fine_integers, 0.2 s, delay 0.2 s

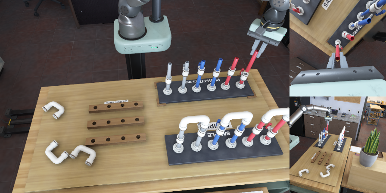R 473 481 225, 0 0 -100, -70 -71 0, 13. Base. Camera 1077 13 803, -60 2 -80, 8 100 -4
47262,48108,22470,-29067,11913,-49,1312,0,0,0

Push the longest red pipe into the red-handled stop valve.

47301,48098,21871,-29040,11934,0,11,4,-13,0
